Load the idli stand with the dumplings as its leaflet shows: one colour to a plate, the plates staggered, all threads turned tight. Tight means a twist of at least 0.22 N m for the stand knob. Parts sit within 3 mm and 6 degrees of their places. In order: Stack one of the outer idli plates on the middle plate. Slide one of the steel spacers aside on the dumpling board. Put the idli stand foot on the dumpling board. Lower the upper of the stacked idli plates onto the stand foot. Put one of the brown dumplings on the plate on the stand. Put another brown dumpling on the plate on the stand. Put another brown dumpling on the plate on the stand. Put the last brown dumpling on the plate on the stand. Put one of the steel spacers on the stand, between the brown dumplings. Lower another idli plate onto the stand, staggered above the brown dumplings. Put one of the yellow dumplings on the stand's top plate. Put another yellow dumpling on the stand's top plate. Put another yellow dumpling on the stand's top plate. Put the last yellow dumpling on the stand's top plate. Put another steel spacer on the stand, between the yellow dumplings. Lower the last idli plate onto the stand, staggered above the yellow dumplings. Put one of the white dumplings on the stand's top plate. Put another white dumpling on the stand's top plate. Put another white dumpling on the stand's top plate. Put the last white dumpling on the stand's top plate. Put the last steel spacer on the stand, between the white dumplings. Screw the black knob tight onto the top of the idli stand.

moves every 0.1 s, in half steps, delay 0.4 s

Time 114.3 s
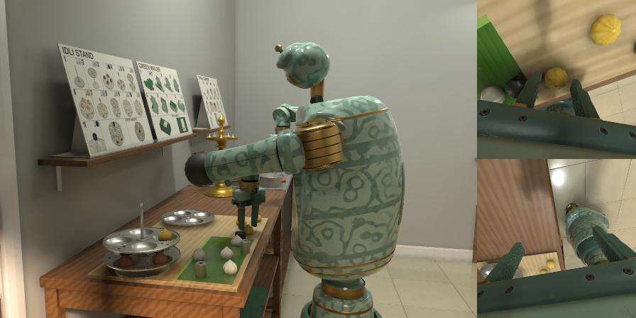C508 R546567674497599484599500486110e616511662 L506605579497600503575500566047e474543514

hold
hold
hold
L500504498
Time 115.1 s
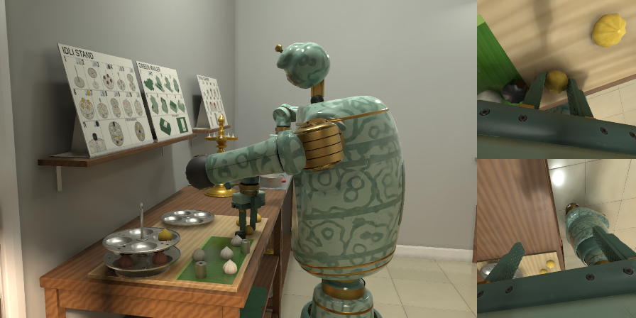C508 R546567673497599484599500486110e617511661 L506606579497600503575500566035e475545514

L500456498500498500500
L494438494500496500500e488458497
L465438478500492500500e478456469
L433450458500488500500e472464442
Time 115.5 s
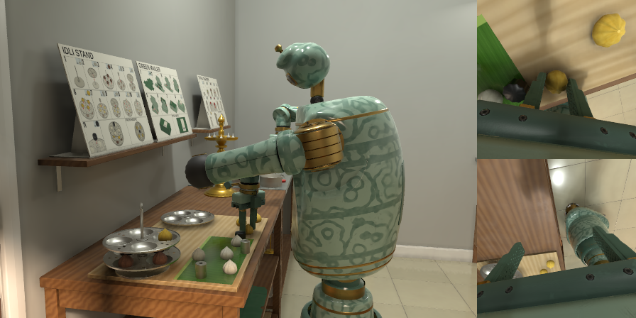C508 R546567673497599484599500486110e617511661 L506605579497600503575500566034e474544514

L414462445500486500500e471474424
L410474442500488500500e477486419
L408480442498488500500e483490419
L408482442498488500500
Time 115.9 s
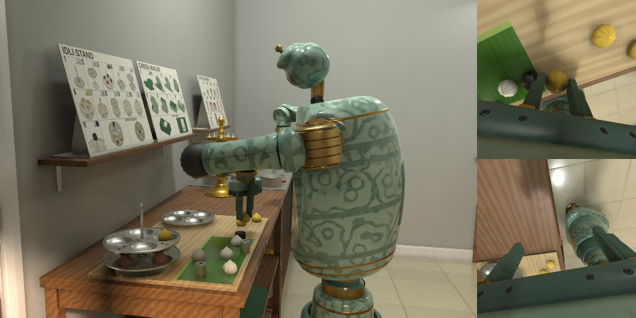C508 R546567674497599484599500486110e617511661 L499593574497600503571500571034e470535507

L408482442500488500500
L408482440500486500500
L408480440498486500500
L408480442498488502500
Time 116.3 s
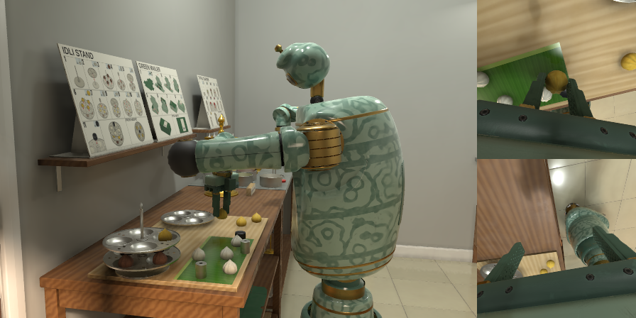C508 R546567673497599484599500486110e617511661 L480588562497600503564500577034e466533490

L410482440500488502500
L410482438500488500500e505498452
L414480433500486500500e507498453
L419480427498486502500e507496455
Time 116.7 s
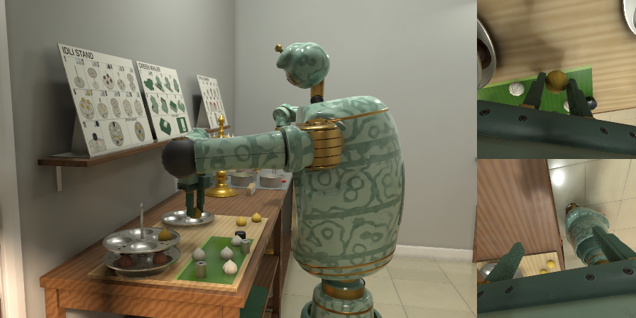C508 R546567673497599484599500486110e617511661 L460584550497600502557500582034e466530476

L427480420498488502500
L433482416500488500500
L440480412500486500500
L446482405498486502500
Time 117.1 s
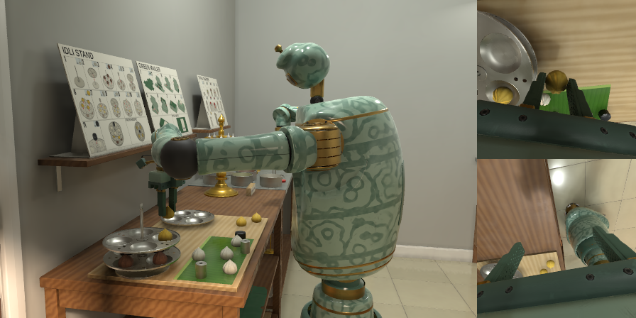C508 R546567673497599484599500486110e617511661 L442580535497600502548500587034e467529466

L450488403498486502500
L454500407500486500500
L470526434500488500500
L484544465500492500500
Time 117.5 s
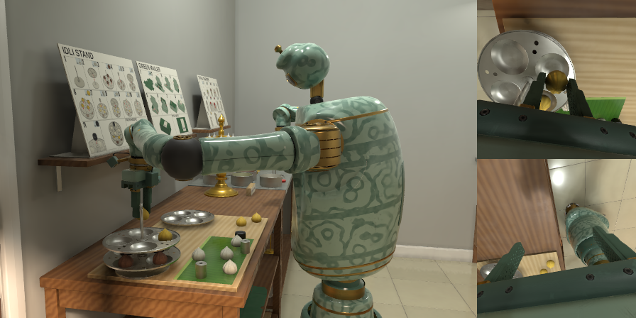C508 R546567673497599484599500486110e617511661 L430577519497600502541500591034e469528458

L495534488
L500512498500498502500
L502500500
hold
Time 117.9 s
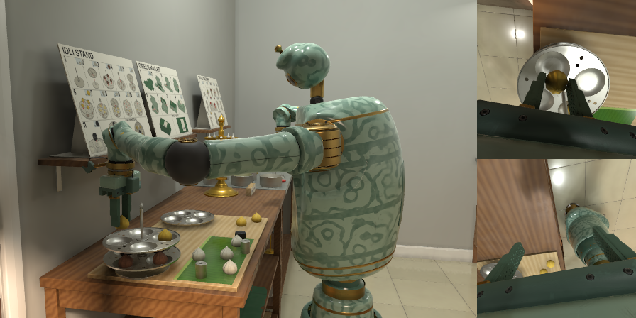C508 R546567673497599484599500486110e617511661 L422581502497600502532499595034e473530449

hold
hold
hold
L502498502
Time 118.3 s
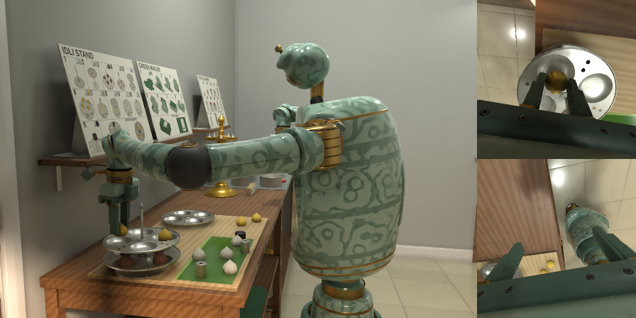C508 R546567673497599484599500486110e617511661 L421582502496600502531500595034e473531449

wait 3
L498514498
L494526498
L496530498
L498526500500500500507
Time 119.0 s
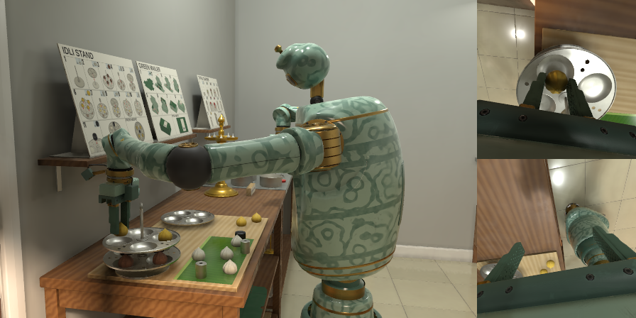C508 R546567673497599484599500486110e616511661 L422582502496600502531500595034e473531449

L502514500
L502504500
hold
L500496500
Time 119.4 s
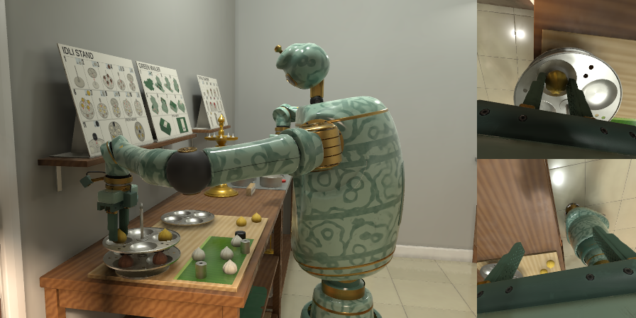C508 R546567673497599484599500486110e616511661 L421588502496600502532500595041e473534449

L500470500
L504444504500502500500
L522444533500508500500
L544462563498512500500
L555486585498512500500
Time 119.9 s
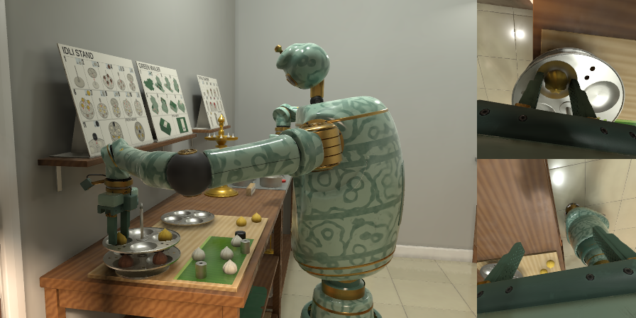C508 R546567673497599484599500486110e616511661 L421588502496600502532500595041e473533449

L560502590500512500500
L562512590500512498500
L562512590500512498500
L560512592502512500500
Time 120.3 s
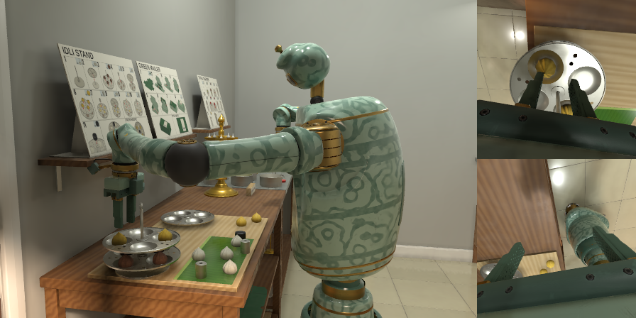C508 R546567673497599484599500486110e617511661 L427578511495600501537501593041e471529453

L560514590502512500503e488512561
L562514588500512500500e490514565
L566512588500512500500
L568514588502512500500
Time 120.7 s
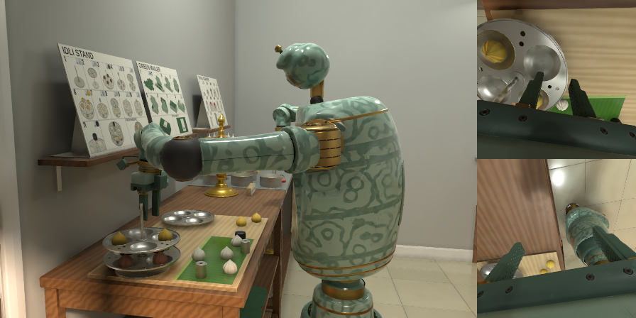C508 R546567673497599484599500486110e616511661 L439580530496600501545501589041e467529464

L570512586502512500500
L571514582500512498500
L573512580500512498500
L577512577502512500500e511512577
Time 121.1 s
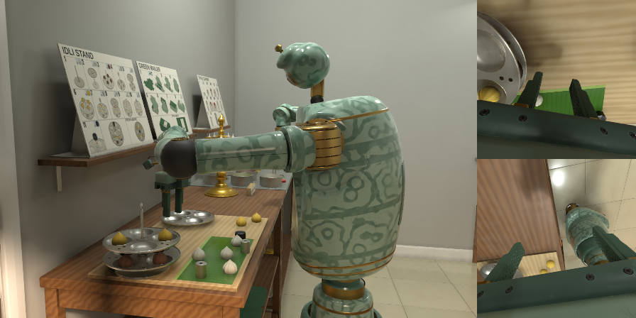C508 R546567673497599484599500486110e616511661 L452583549496600501553501585044e465531479

L579512575502512500500e515514577
L579512575502512500500e521512579
L579514575500512500500e527510584
L581512575500512500500
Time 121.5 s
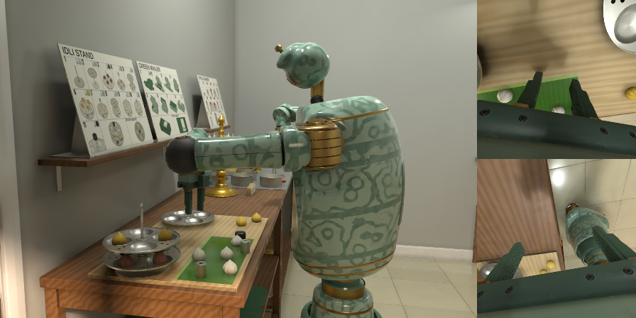C508 R546567673497599484599500486110e616511661 L467587567497600502560501580044e467532496

L581514573502512500503
L579514573502512500500
L575516569502512500500
L560528554502510500500
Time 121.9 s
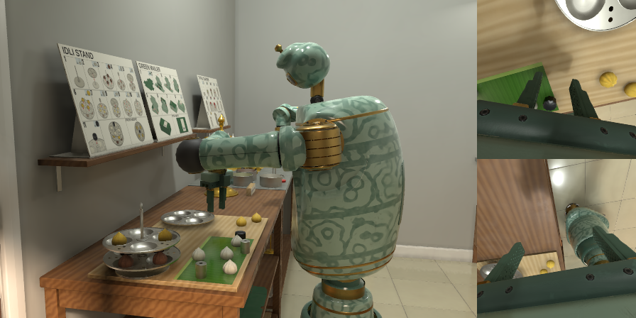C508 R546567673497599484599500486110e616511661 L484590583497600502567501575044e472534514

L536538534502508500500
L515526515
L504510504
hold
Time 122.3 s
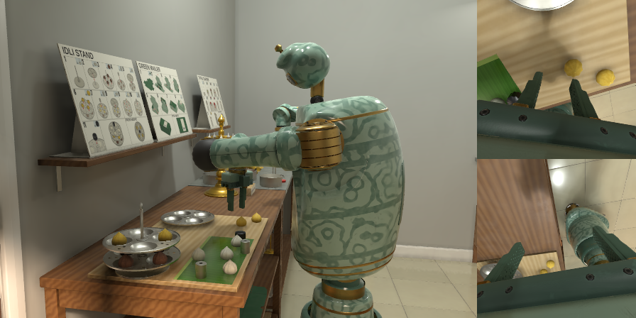C508 R546567673497599484599500486110e616511661 L500593598497600502573500569047e482536529

hold
hold
hold
hold
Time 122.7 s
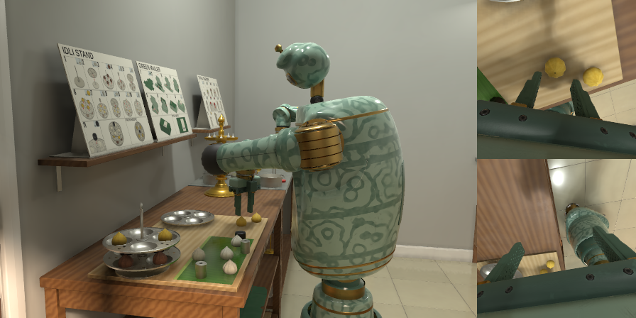C508 R546567673497599484599500486110e617511661 L503598601498600503574500567047e484539531

hold
L500500496
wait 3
L490516507
L483532511
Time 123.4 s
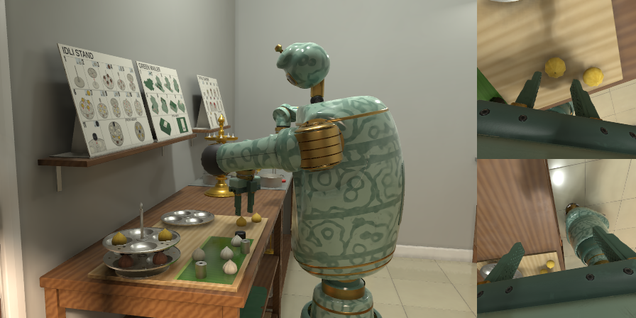C508 R546567673497599484599500486110e617511661 L503598601498600503575500567047e483539530

L487540509
L496536504500500500486
L500524500
hold
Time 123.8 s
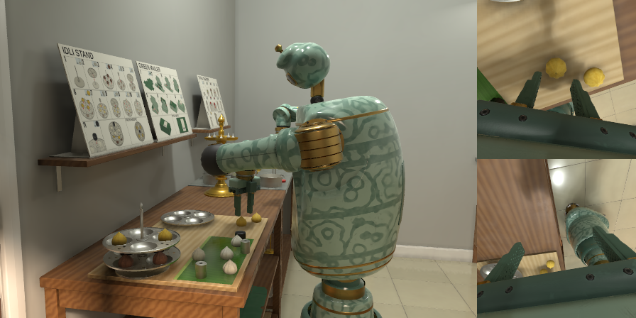C508 R546567673497599484599500486110e617511661 L502599601497600503574500567047e484540531

hold
hold
hold
hold
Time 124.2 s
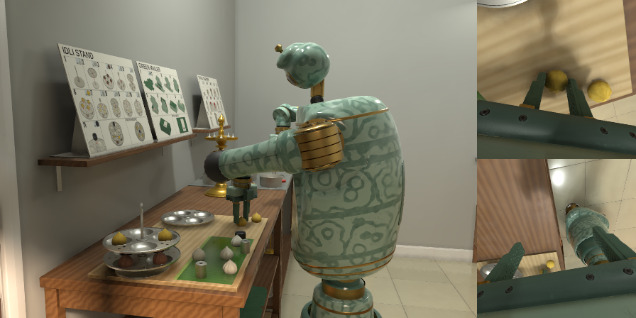C508 R546567673497599484599500486110e617511661 L501606603498600503574500567034e485544531

hold
hold
hold
L502500500
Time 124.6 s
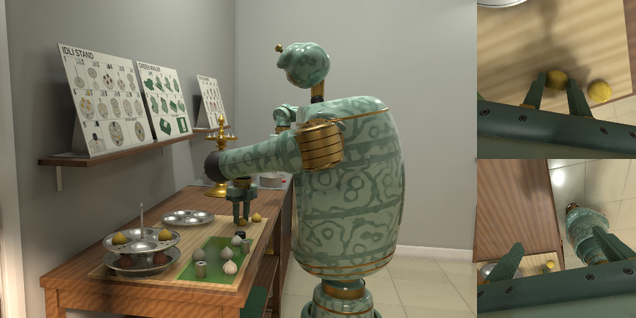C508 R546567673497599484599500486110e617511661 L501606603498600503575500567034e485544531

L502492500
L502480498
L500456496e492482497
L493438490
L472438468
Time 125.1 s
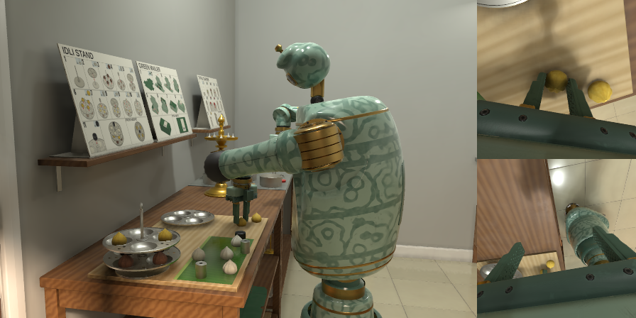C508 R546567673497599484599500486110e617511661 L501606603498600503574500567034e485544531

L448448439
L433462420500500500500
L428472414
L428478414
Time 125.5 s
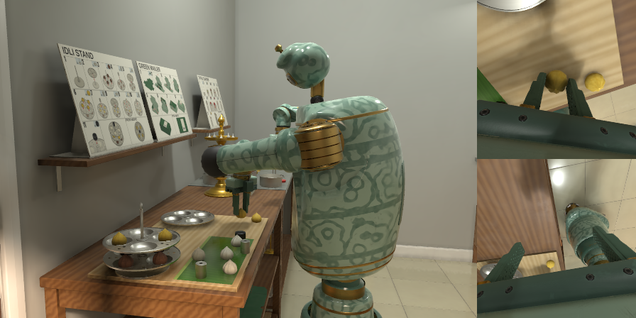C508 R546567674497599484599500486110e617511661 L498595600497600503574500567034e481538528

L428480412e466494412
L426480413
L426482413
L426480413
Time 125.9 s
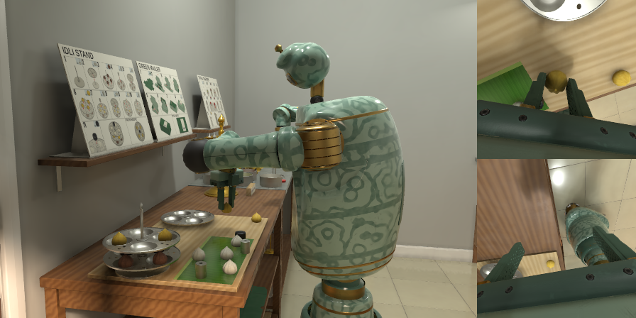C508 R546567673497599484599500486110e617511661 L484588583497600504575499567034e471534510

L426480413
L428480412
L428480412e501498422
L428480414e505502426
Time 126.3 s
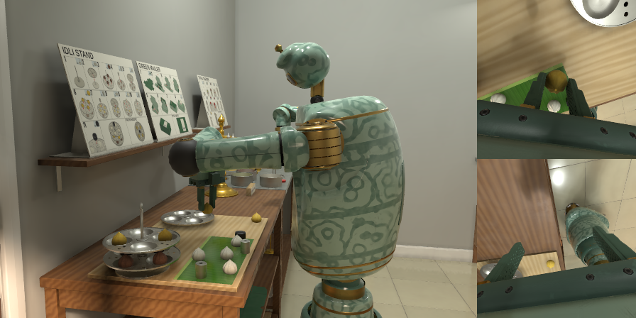C508 R546567673497599484599500486110e617511661 L469584565497600504575500567034e466532491

L428480414
L428480414
L428480414
L426486415
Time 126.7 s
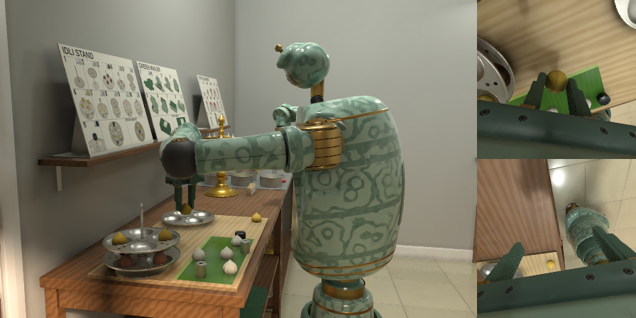C508 R546567673497599484599500486110e617511661 L454580546497600504575499567034e466532474

L431496420
L452522443
L476544469
L491536489
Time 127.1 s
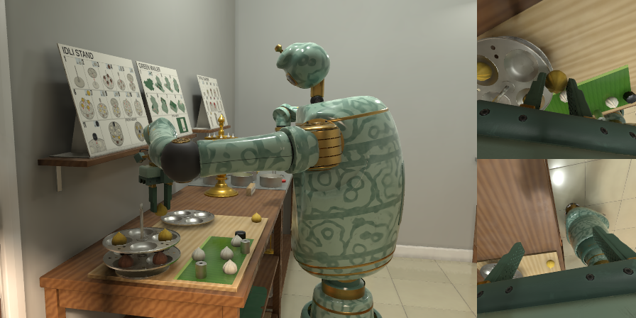C508 R546567673497599484599500486110e617511661 L438576528498600503575499567034e468530461

hold
hold
hold
hold
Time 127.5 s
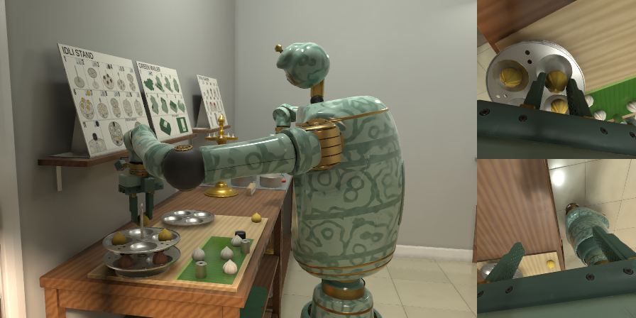C508 R546567673497599484599500486110e617511661 L431582520498600503575500567033e470534457

L498514500
L496526498
L498530498
L500524500500500500508
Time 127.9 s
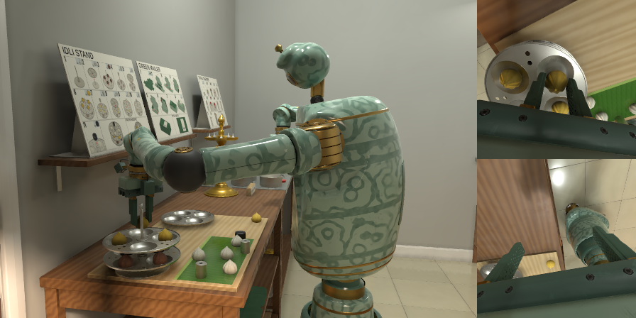C508 R546567673497599484599500486110e617511661 L431582520497600503574500567034e470534457

L502516500
hold
L500500500
L500494500
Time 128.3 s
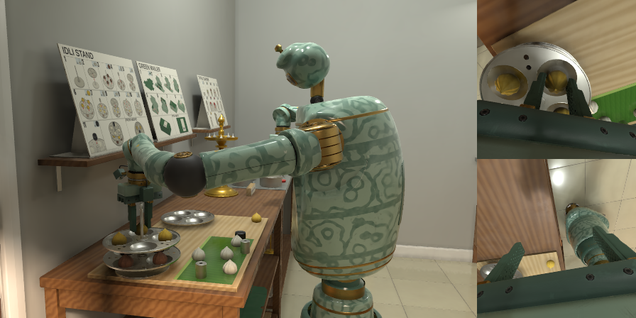C508 R546567673497599484599500486110e617511661 L431588520498600503574500567042e470538458

L500470500
L504446504502502502500
L526446528504510504500e496480502
L549460553506518506500e495494510
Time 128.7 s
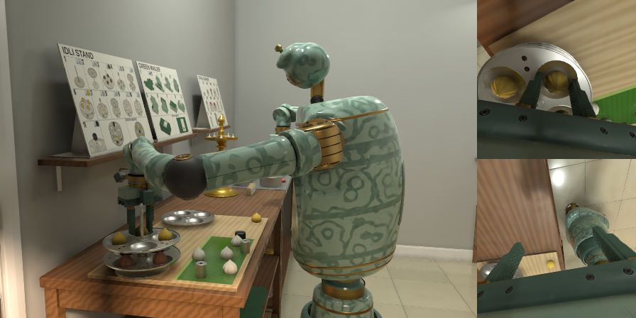C508 R546567673497599484599500486110e617511661 L431588520498600503575500567042e470538458

L565484570508518505500
L571500576508516505500
L575512577508516505500
L575514579508516503500
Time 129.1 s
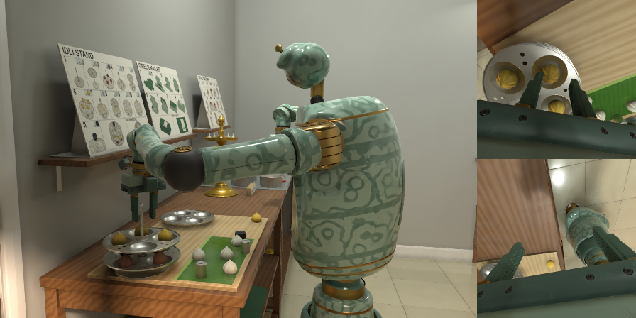C508 R546567673497599484599500486110e616511661 L436579526495600506579500561042e469534458

L575514579508516503500
L573512578508516503503
L573512578508516503500e498524556
L575512577510516503500
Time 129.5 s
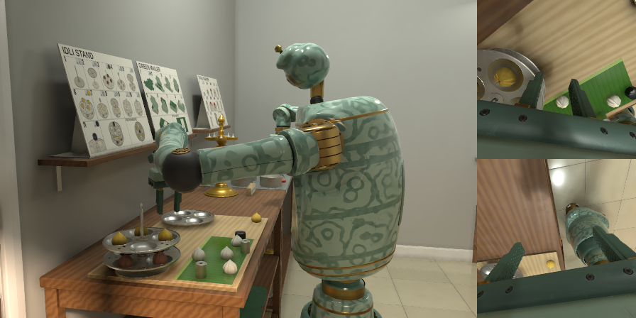C508 R546567673497599484599500486110e616511661 L451580542492599512585500552042e468537465

L575512577510516503500
L575514577510516503500
L573514578508516503500
L575512579510516503500e513526573
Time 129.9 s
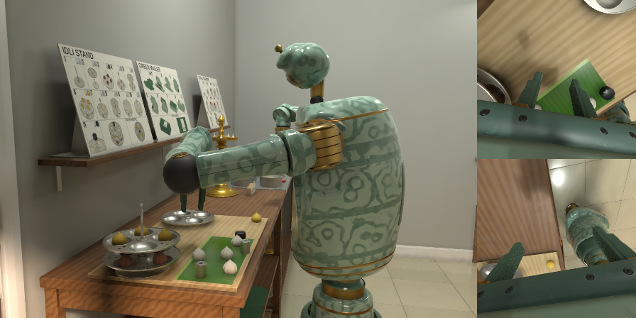C508 R546567673497599484599500486110e616511661 L464583557491598518590500543045e467539474

L575512577510516503500e519530573
L575512577510516501500e523530573
L573512578510516501500
L575512577510516501500
